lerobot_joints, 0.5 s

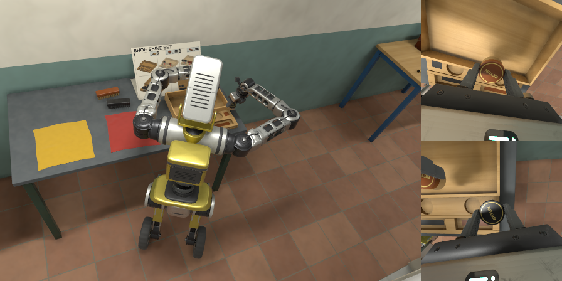R joints 101 53 -98 105 -87 71 12, 486 -190 115, 24 21 -95, 65 -76 0, 52. L joints 95 2 -90 67 94 -92 98, 490 -37 116, 0 0 -100, 56 -83 0, 53. Torso joints 310. Base. Camera -827 4 1337, 63 -6 -77, 11 -98 17
{"right_j1.pos": 101.0, "right_j2.pos": 52.7, "right_j3.pos": -98.5, "right_j4.pos": 105.2, "right_j5.pos": -87.3, "right_j6.pos": 70.6, "right_j7.pos": 11.8, "right_grip.pos": 48, "left_j1.pos": 95.1, "left_j2.pos": 2.3, "left_j3.pos": -89.7, "left_j4.pos": 66.6, "left_j5.pos": 94.4, "left_j6.pos": -92.4, "left_j7.pos": 98.1, "left_grip.pos": 48, "t1.pos": 309.8, "forward.pos": 0.0, "left.pos": 0.0, "turn_left.pos": 0.0}

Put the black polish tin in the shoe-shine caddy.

{"right_j1.pos": 100.9, "right_j2.pos": 52.2, "right_j3.pos": -98.4, "right_j4.pos": 104.6, "right_j5.pos": -87.2, "right_j6.pos": 70.6, "right_j7.pos": 11.6, "right_grip.pos": 40, "left_j1.pos": 95.1, "left_j2.pos": 2.6, "left_j3.pos": -89.7, "left_j4.pos": 66.8, "left_j5.pos": 94.4, "left_j6.pos": -92.4, "left_j7.pos": 98.0, "left_grip.pos": 40, "t1.pos": 309.8, "forward.pos": -6.8, "left.pos": 0.7, "turn_left.pos": -5.8}
